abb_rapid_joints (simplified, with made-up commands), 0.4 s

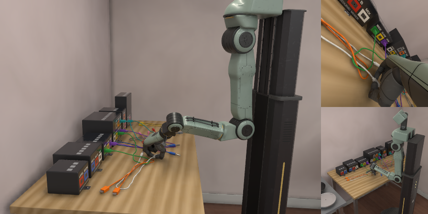R joints -6 -12 117 -41 -88 36, 429 -102 0, -19 -29 -94, 75 -66 5, 0, tips 22 42 127, 25 69 129, 8 52 85, -13 49 75. Torso joints 656. Base. Camera 646 1164 525, -18 -96 -20, -98 18 1
MoveAbsJ [-6.3,-12.3,117.0,-41.1,-87.7,36.3], v10, fine, tool0;
g_MoveTo 0.0;
Set_thumb [22.2,41.8,127.3];
Set_index [24.6,68.6,129.2];
Set_middle [8.0,51.9,84.8];
Set_ring [-13.3,48.7,75.1];
Set_torso [656.1];
Set_base [0.0,0.0,0.0];

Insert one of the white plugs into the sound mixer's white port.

MoveAbsJ [-6.5,-12.1,118.2,-41.0,-88.9,35.4], v20, fine, tool0;
Set_thumb [22.7,44.6,126.6];
Set_index [25.0,65.1,128.6];
Set_middle [8.1,51.8,78.1];
Set_ring [-13.3,49.7,70.2];
Set_base [0.1,0.0,0.0];
